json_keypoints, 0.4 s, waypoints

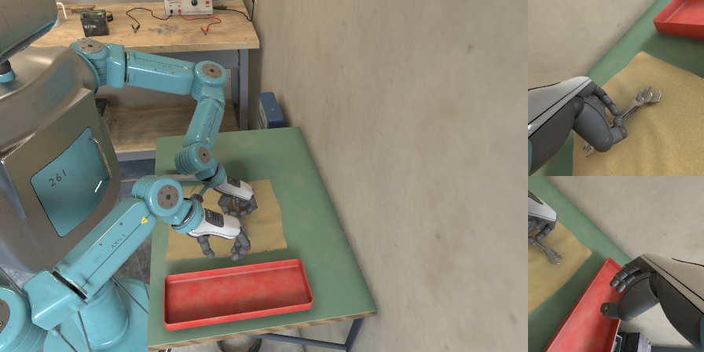R 521 -60 123, 0 0 -100, 91 42 0, 33, tips 15 23 124, 21 71 125, 4 71 125. L 484 149 7, 0 0 -100, -90 -44 0, 0, tips 18 -35 107, 19 -55 108, 7 -44 64. Base. Camera 724 -516 788, -19 72 -67, 96 28 3
{"right": {"points": [521.6, -59.2, 243.3, 497.3, -70.9, 123.3, 545.7, -48.6, 123.2], "thumb": [15.3, 22.6, 124.4], "index": [21.0, 70.8, 125.3], "middle": [4.2, 71.0, 125.4]}, "left": {"points": [484.0, 148.9, 127.4, 475.2, 144.1, 7.4, 493.1, 153.0, 7.4], "thumb": [17.7, -35.5, 106.7], "index": [18.7, -54.7, 108.3], "middle": [6.8, -44.5, 63.9]}, "base": [0.0, 0.0, 0.000]}

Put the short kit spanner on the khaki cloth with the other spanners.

{"right": {"points": [520.9, -60.5, 243.3, 497.7, -71.6, 123.1, 545.8, -48.8, 123.5], "thumb": [15.3, 22.9, 124.9], "index": [21.0, 71.1, 125.2]}, "left": {"points": [484.0, 148.9, 128.4, 472.0, 142.5, 8.4, 496.2, 154.5, 8.4], "thumb": [17.6, -29.7, 107.7], "index": [17.7, -62.5, 108.2], "middle": [6.8, -44.5, 65.9]}, "base": [0.1, -0.3, 0.000]}
